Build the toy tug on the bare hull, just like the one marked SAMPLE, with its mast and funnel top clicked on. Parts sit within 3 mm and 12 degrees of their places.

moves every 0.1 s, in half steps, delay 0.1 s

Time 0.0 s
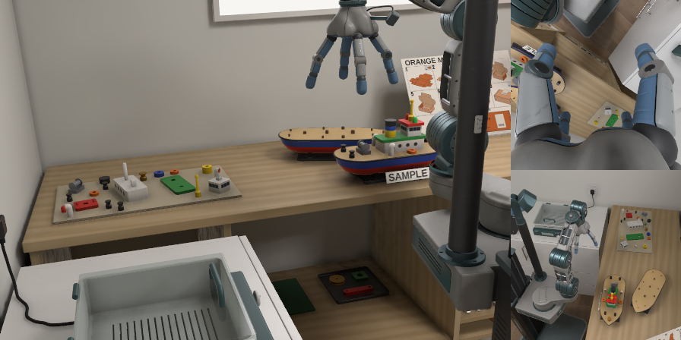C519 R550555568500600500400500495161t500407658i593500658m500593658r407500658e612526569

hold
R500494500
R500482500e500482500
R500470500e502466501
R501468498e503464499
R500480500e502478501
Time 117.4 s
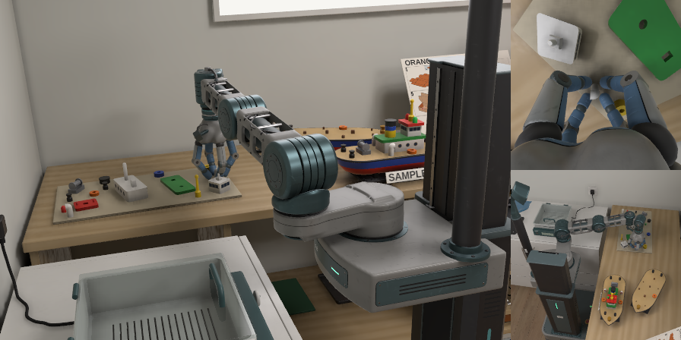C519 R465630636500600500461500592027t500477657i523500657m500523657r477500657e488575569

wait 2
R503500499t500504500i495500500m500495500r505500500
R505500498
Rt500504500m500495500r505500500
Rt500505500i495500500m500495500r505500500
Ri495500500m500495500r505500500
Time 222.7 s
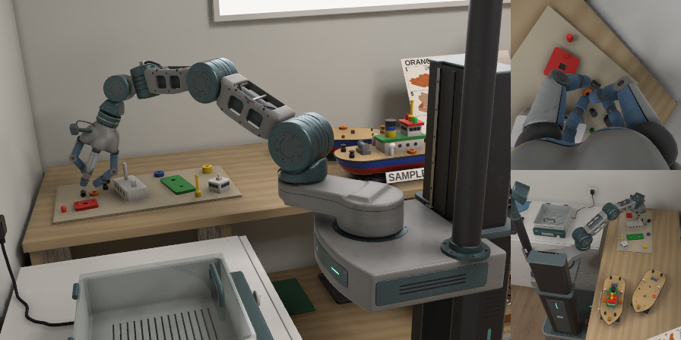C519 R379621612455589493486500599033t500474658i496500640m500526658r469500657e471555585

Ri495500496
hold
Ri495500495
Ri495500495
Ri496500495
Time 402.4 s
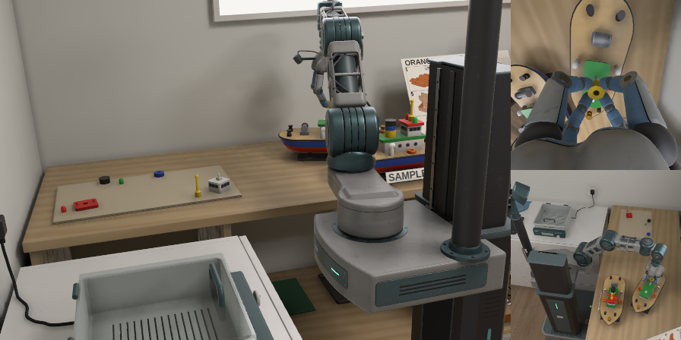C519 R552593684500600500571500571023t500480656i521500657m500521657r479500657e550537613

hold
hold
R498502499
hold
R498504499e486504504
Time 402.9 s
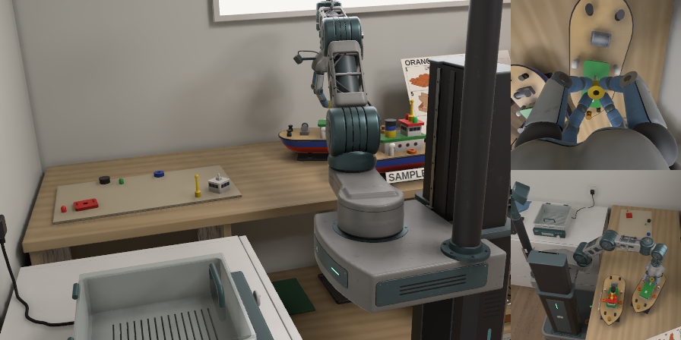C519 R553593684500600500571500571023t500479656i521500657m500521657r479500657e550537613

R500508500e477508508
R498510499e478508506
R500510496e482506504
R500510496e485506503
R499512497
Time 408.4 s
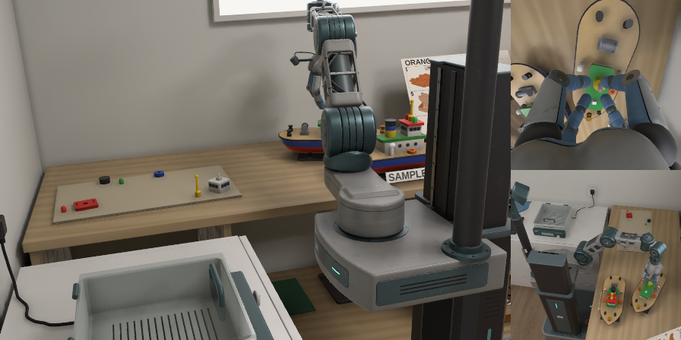C519 R546590679501600500559500581032t500474657i525500657m500526657r474500657e546532607

R411474430499436502500i502500501r499500500e493456430
R406488425499438502500e481464435
R401504422499444502500e477472435
R405516420497454501500m500500501e477478439
R407520421497464501500e477484446
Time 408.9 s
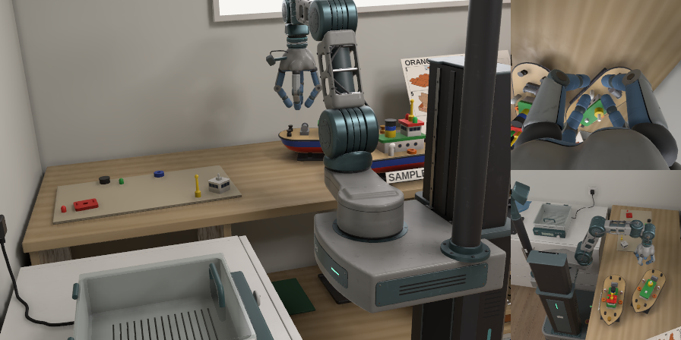C519 R524588661500600500514499599035t500473658i527500657m500527657r473500657e542524592

R407526424500468500500e479488452
R407528424500468500500
R409530425499466502500
R411534426499466502500
R411538426499462502500
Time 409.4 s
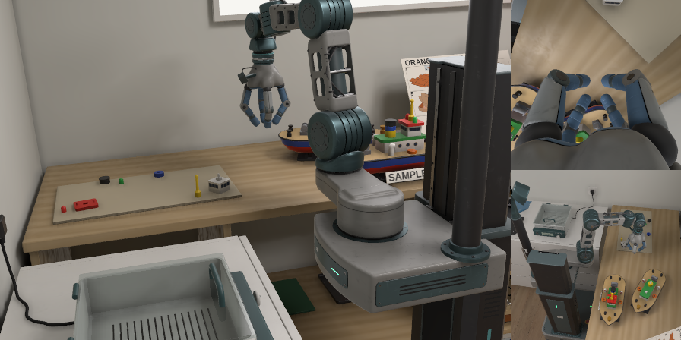C519 R497597638500600501480499598035t500473658i527500657m500527658r473500657e535521577

R411540426500454500500
R414542428498444499500
R417544431500438500500
R426544439499440502500
R439540448499448502500
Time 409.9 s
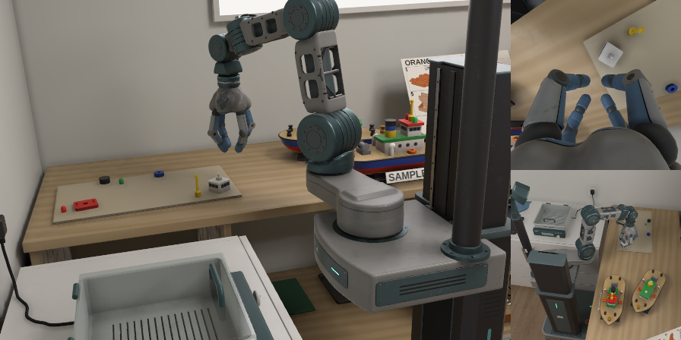C519 R475608619500600500435500576035t500473658i527500657m500527658r473500657e526521573

R457536462499466502500
R472532476500484500500
R485518490500494500500
hold
R502500501
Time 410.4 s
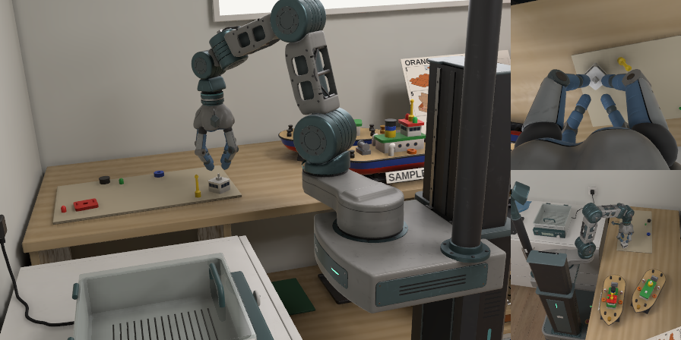C519 R468615613501600500423500563035t500473658i527500657m500527658r473500657e521521574

hold
R500500500
hold
hold
R500514500t500491500i509500500m500509500r491500500
R500530500
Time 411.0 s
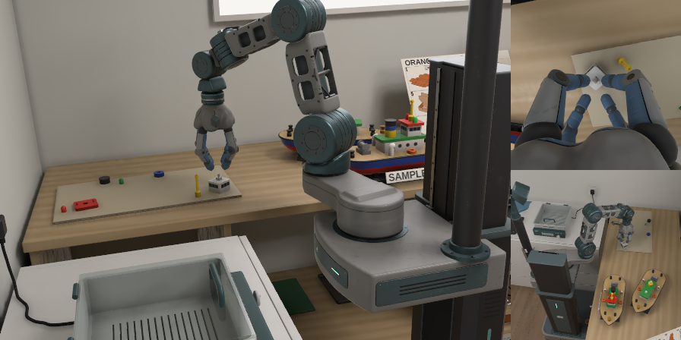C519 R468615614500600500423500563035t500473658i527500657m500527658r473500657e521521574

R501542498e493506517
R500548500
R502542501
R500532500
R501516498
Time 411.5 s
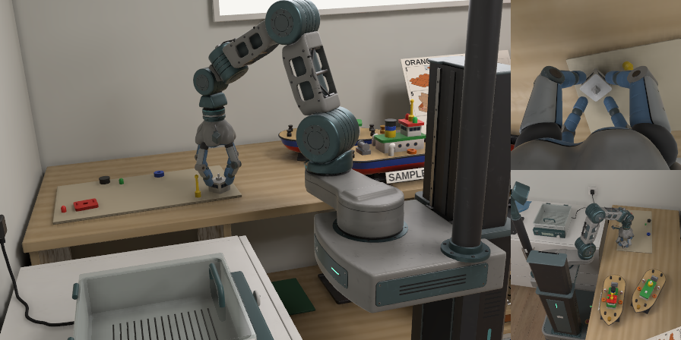C519 R468626614501600500423500563052t500464658i535500657m500535658r464500657e518523577

hold
hold
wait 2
Rt500513500i488500500m500487500r512500500
hold
Rt500508500i489500500m500492500r511500500
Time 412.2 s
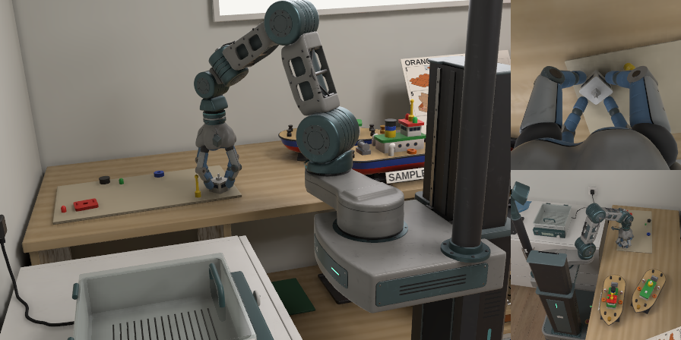C519 R468627613500600500423500563042t500470658i531500658m500531658r469500658e517523578

Rt500502498i497500498m500495497r502500498
Rt500506496i491500495m500489494r508500495
Rt500509494i485500492m500484491r513500492
Ri486500493r513500494
Rm500485493
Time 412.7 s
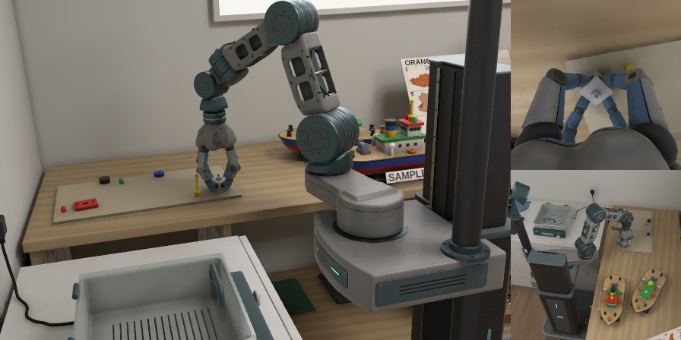C519 R468627613500600500423500563039t500471657i529500657m500529657r471500657e517523578

Rt500508497
hold
hold
R503482504
R511464509500504500500
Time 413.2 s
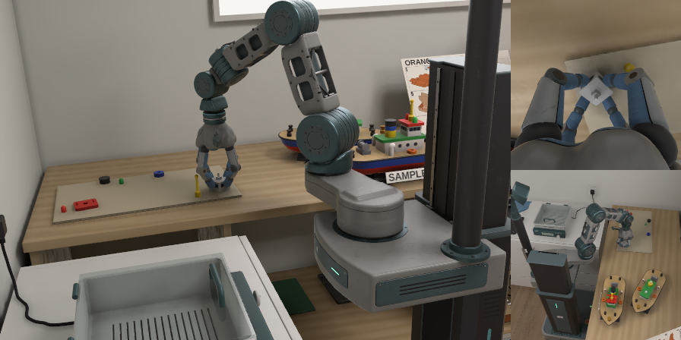C519 R468627613500600500423500563039t500471656i529500657m500529657r471500656e517523578

R533456523500512500500
R555454537500520500500
R576452553500530500500
R588450560500536500500
R595452564500536500500
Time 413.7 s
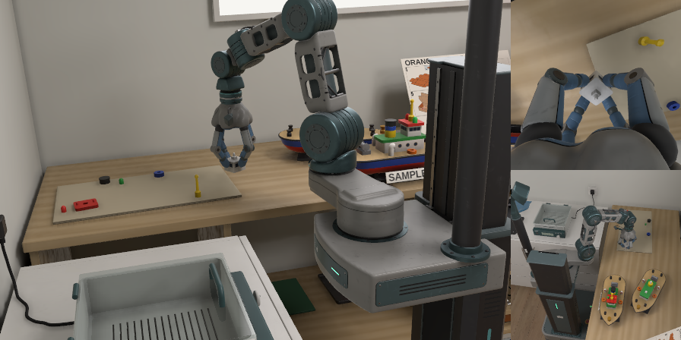C519 R482615623500600500435500576039t500471656i529500657m500529657r471500656e527521576

R597456565500536500500
R596458567500536500500
R597460568500534500500
R597460568501532498500e535502524
R597462568499530497500
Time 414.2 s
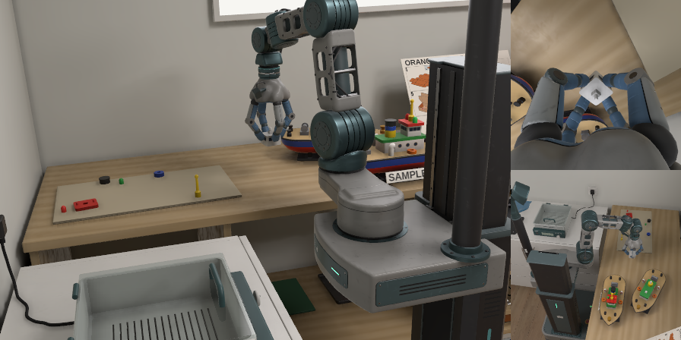C519 R510602642499600500466499594039t500471656i529500657m500529657r471500656e541520579

R598466566498528499500
R597468568500528500500
R599470569501526498500
R600474567501524498500
R599478569500524500500
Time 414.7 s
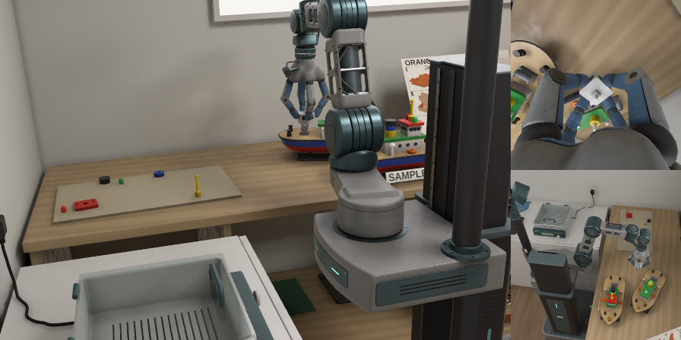C519 R537593661500600500491500600039t500471656i529500657m500529657r471500656e548523590

R601480570500524500500
R601488570501524498500
R597496568503522499500
R583512557503518499500
R566528546503514499500
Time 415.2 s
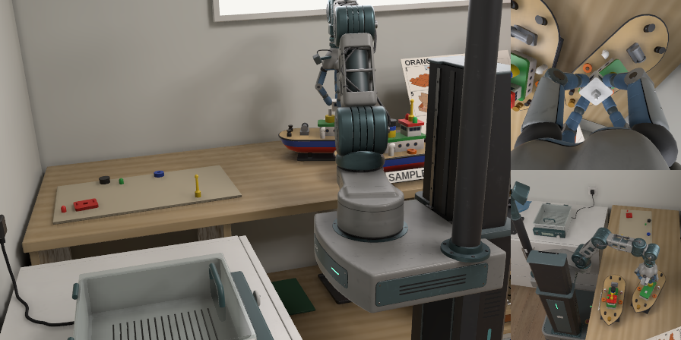C519 R561591677500600500510500600039t500471656i529500657m500529657r471500656e556530604

R537536528503508499500
R514534512500504500500e513510509
R501520503
hold
R498500499
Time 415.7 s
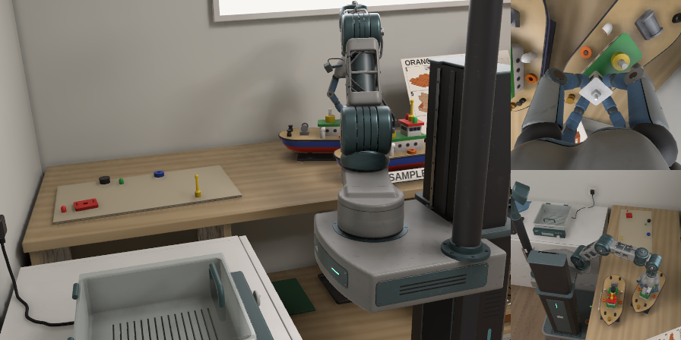C519 R568598682500600499515501599039t500471656i529500657m500529657r471500656e562535611

hold
hold
R500500500
R498502499503498499500
R500506500
R501506498
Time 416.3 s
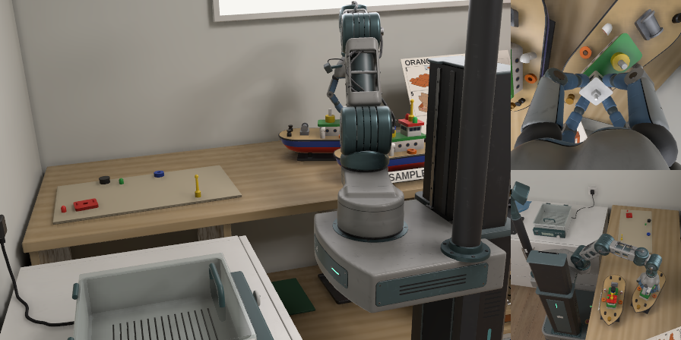C519 R568598682500600501514499599039t500471656i529500657m500529657r471500656e561534610

R500508500
R500508500
R500510500
R500510500
R500508500
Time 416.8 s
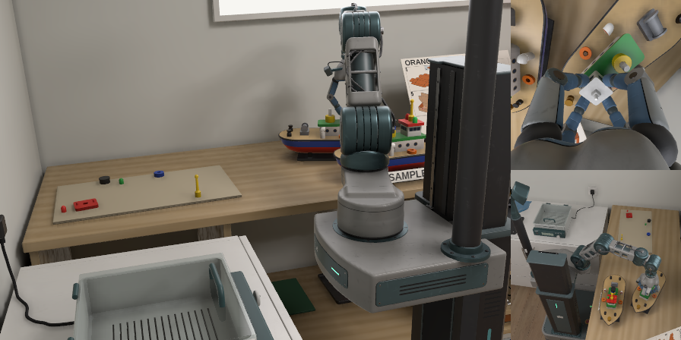C519 R568600682500600501514499599039t500471656i529500657m500529657r471500656e561534610

R499508502
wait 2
Rt500506498i490500496m501489496r509500496
Rt500502500i497500499m500496499r503500499
Rt500499500i501500500m500501500r499500500
Rt500497500i503500500m500503500r497500500
hold
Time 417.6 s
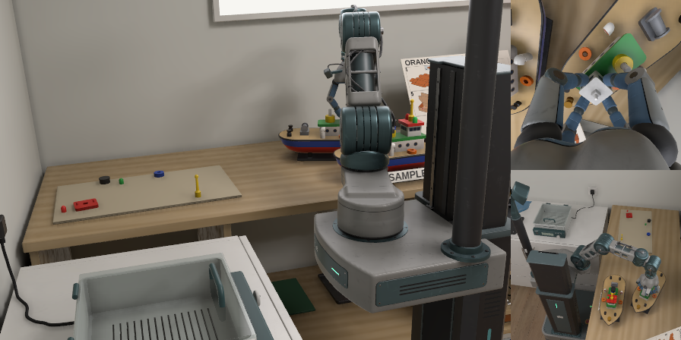C519 R568602682500600501514499599042t500470657i530500657m500530657r470500657e561534610

R500502500
Rm500501500
hold
Rt500499500i501500500m500502500r499500500
Rt500498500i502500500r498500500
Ri502500501r498500501
R500498500m500501500
R500486500t500499501r499500501
R500472500m500501500
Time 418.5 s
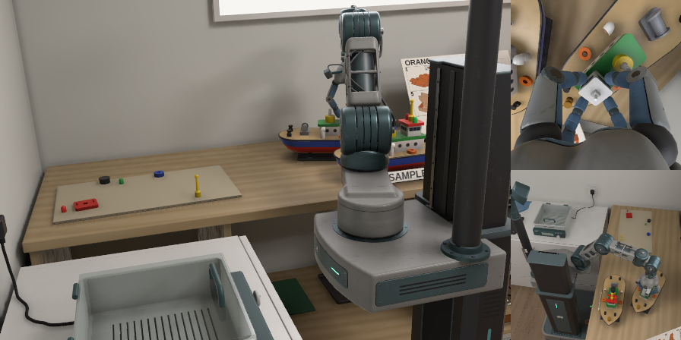C519 R568602682500600501514499599049t500466657i534500657m500534657r466500657e561534610

R500458500
R492450498500498500500
R449456488500482500500
R405470477500462500500
R379486472500442500500
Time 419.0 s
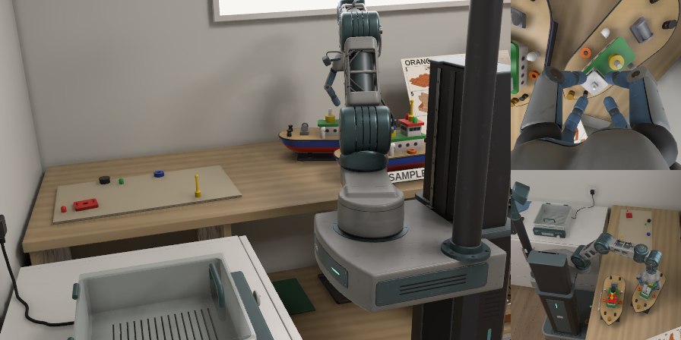C519 R561591681500600501505499600051t500465658i534500658m500535657r465500658e557532607

R374498472500430500500e460486478
R374506471500430500500e461490480
R375510470502438501500e457492483
R372512470502446501500e451494485
R375516470502452501500
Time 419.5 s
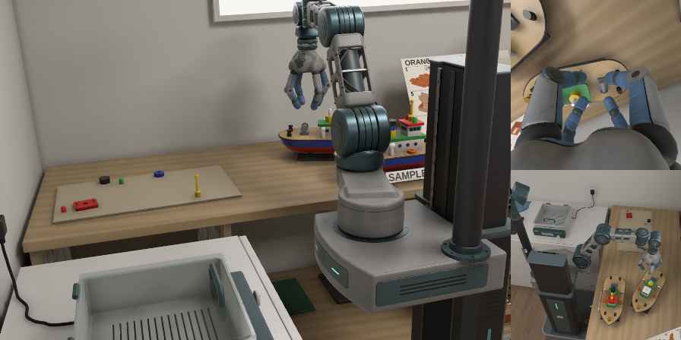C519 R527591673499600502448498586051t500465658i534500658m500535657r465500658e544529601

R376516472501458503500
R374518471501464503500
R374520471502466501500
R375524470502464501500
R377524471504464502500
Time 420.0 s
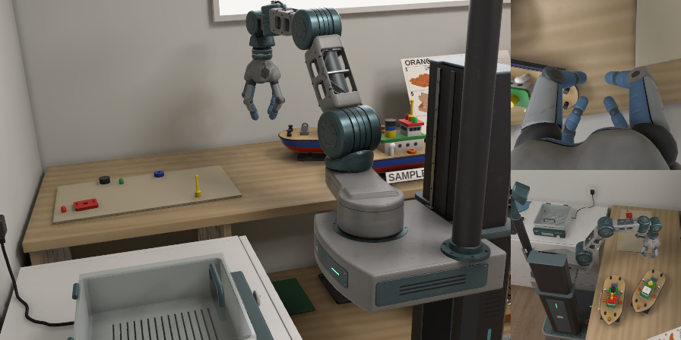C519 R497596666498600502423497564051t500465658i534500658m500535657r465500658e532530600

R378524473504466502500
R376526472504468502500
R376528472503468499500
R379530472503468499500e425542504
R379534472504470502500
